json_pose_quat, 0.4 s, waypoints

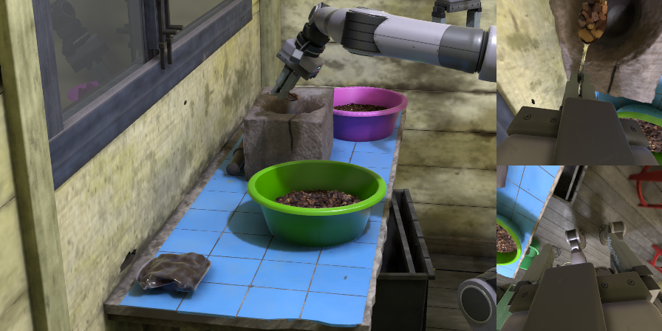R 396 76 332, 0 0 -100, 0 -100 0, 94. L 634 398 215, 43 30 -85, -77 -36 -52, 8. Camera -940 1460 747, 80 -49 -35, -53 -85 -3
{"right": {"position": [0.396, 0.076, 0.332], "rotation": [0.000, -1.000, 0.000, 0.000], "gripper": 0.094}, "left": {"position": [0.634, 0.398, 0.215], "rotation": [0.252, -0.819, 0.504, -0.110], "gripper": 0.008}}

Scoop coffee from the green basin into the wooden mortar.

{"right": {"position": [0.396, 0.077, 0.332]}, "left": {"position": [0.638, 0.396, 0.218], "rotation": [0.374, -0.746, 0.539, -0.114], "gripper": 0.000}}
